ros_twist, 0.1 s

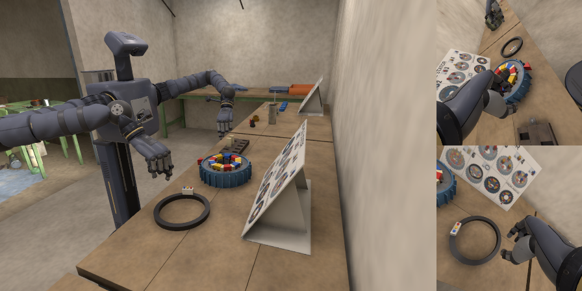R 450 -350 167, 0 0 -100, 100 0 0, 18, tips 15 23 124, 15 70 126, 7 44 74, -10 41 66, -21 39 59. L 467 132 140, 1 -6 -100, -17 98 -6, 18, tips 15 -24 125, 15 -70 125, 7 -44 74, -10 -40 66, -22 -39 60. Base. Camera 861 -870 505, -36 86 -36, 93 37 -4

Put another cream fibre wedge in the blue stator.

right_twist: {linear: {x: 0.000, y: 0.000, z: 0.000}, angular: {x: 0.00, y: 0.00, z: 0.00}}
right_gripper: {position: 0.018}
right_thumb: {thumb_x: 0.000, thumb_y: 0.000, thumb_z: 0.000}
right_index: {index_x: 0.000, index_y: 0.000, index_z: 0.000}
right_middle: {middle_x: 0.000, middle_y: 0.000, middle_z: 0.000}
right_ring: {ring_x: 0.000, ring_y: 0.000, ring_z: 0.000}
right_little: {little_x: 0.000, little_y: 0.000, little_z: 0.000}
left_twist: {linear: {x: -0.014, y: 0.144, z: 0.010}, angular: {x: -0.05, y: -0.01, z: -1.32}}
left_gripper: {position: 0.018}
left_thumb: {thumb_x: 0.000, thumb_y: 0.000, thumb_z: 0.000}
left_index: {index_x: 0.000, index_y: 0.000, index_z: 0.000}
left_middle: {middle_x: 0.000, middle_y: 0.000, middle_z: 0.000}
left_ring: {ring_x: 0.000, ring_y: 0.000, ring_z: 0.000}
left_little: {little_x: 0.000, little_y: 0.000, little_z: 0.000}
cmd_vel: {linear: {x: 0.000, y: 0.000}, angular: {z: 0.00}}
